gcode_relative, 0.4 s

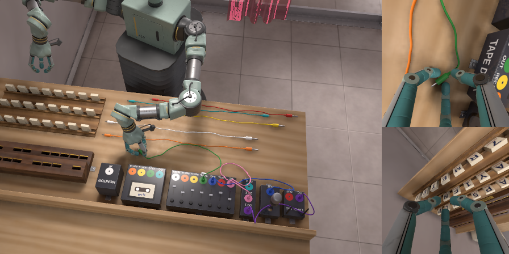R 500 -328 188, 32 -9 -94, 72 67 18, 22, tips 0 -19 147, 17 9 146, -16 9 147. L 581 228 18, 13 35 -93, 32 87 37, 26, tips 0 21 147, 19 -9 146, -18 -9 146. Base. Camera 1126 744 1511, -44 -22 -87, -47 88 1

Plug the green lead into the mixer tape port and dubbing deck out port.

T1 G91 G1 X0.5 Y0.0 Z-0.3 A0.0 B0.0 C0.0 S21.8
T2 G91 G1 X0.4 Y0.2 Z-0.4 A0.0 B0.0 C0.0 S0.0
T2 M100 (index) -15.5 9.9 -5.4
T2 M100 (middle) 16.6 8.1 -5.5
